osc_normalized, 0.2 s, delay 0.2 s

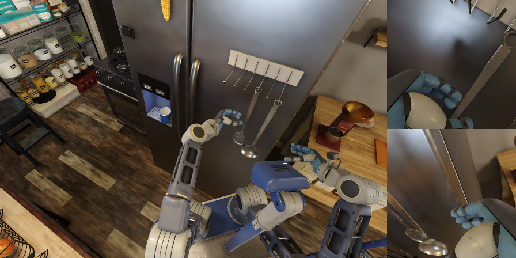R 244 -222 1331, 67 61 -43, 54 -79 -28, 81, tips 13 -10 103, 18 89 104, 3 90 105, -11 90 102. L 425 -93 1350, -20 -96 -21, -98 19 5, 24, tips 13 -21 105, 20 -57 106, 6 -58 105, -9 -34 56. Camera -1 235 1900, 60 -20 -78, -27 -96 4

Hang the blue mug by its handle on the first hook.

[0.000, 0.000, 0.000, 0.000, 0.000, 0.000, -1.00, 0.000, 0.000, 0.000, 0.000, 0.000, 0.000, 0.000, 0.000, 0.000, 0.000, 0.000, 0.000, 0.155, 0.165, -0.201, 0.133, 0.006, 0.035, 0.42, 0.000, 0.000, 0.000, 0.000, 0.000, 0.000, 0.000, 0.000, 0.000, 0.000, 0.000, 0.000]
